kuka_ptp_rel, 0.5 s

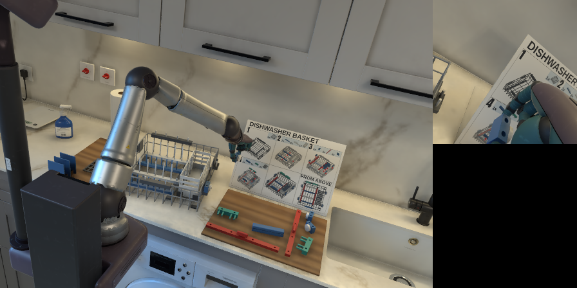R joints -5 41 -45 90 85 33 -77, 648 -219 175, 17 -5 -98, 97 -17 18, 22, tips 14 21 124, 15 71 125, 6 45 63, -10 42 56, -22 42 51. Torso joints 785. Base. Camera -628 -481 900, 85 23 -47, 33 -94 13

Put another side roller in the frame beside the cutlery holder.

PTP_REL {A1 1.43, A2 8.45, A3 7.09, A4 -7.86, A5 4.79, A6 3.47, A7 -8.92}
GRIP(7.0)
